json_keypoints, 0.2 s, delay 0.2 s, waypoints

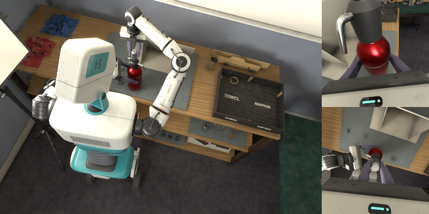R 467 -81 331, 0 0 -100, 4 -100 0, 33. L 468 -86 126, 19 -80 -56, -97 -23 0, 93. Base. Camera -316 -244 1271, 46 -3 -89, 14 -98 10
{"right": {"points": [467.3, -80.4, 451.4, 466.4, -54.4, 331.3, 468.3, -107.3, 331.5]}, "left": {"points": [444.9, 10.4, 193.8, 413.1, -99.1, 126.1, 523.1, -72.9, 126.4]}, "base": [0.0, 0.0, 0.000]}

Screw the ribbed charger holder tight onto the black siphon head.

{"right": {"points": [468.2, -81.0, 451.7, 475.2, -74.5, 331.7, 460.4, -88.0, 331.7]}, "left": {"points": [444.7, 10.3, 194.0, 417.5, -98.0, 126.3, 517.9, -74.1, 126.4]}, "base": [0.0, 0.0, 0.001]}
